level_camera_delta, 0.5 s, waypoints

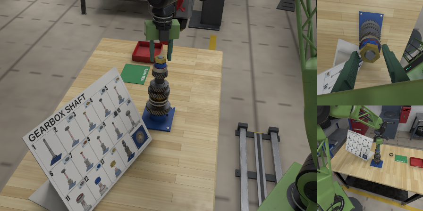R 32 630 1119, 0 100 0, 98 0 18, 49. Base. Camera 1772, 2 60 80, 100 -4 0

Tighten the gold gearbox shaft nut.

R500500500500498500460 B500500500
